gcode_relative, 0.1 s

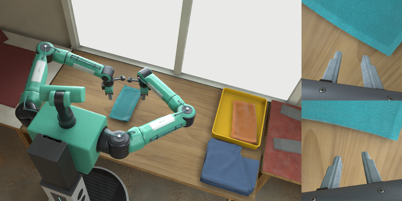R 587 -191 98, -1 3 -100, 92 39 1, 35. L 515 6 99, 0 -4 -100, -92 -39 2, 35. Base. Camera -609 -608 1780, 56 17 -81, 33 -94 3

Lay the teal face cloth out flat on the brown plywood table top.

T1 G91 G1 X-4.9 Y2.7 Z-2.7 A0.1 B0.2 C-3.6 S35.1
T2 G91 G1 X6.2 Y0.0 Z-2.5 A-0.2 B0.0 C-3.7 S34.5
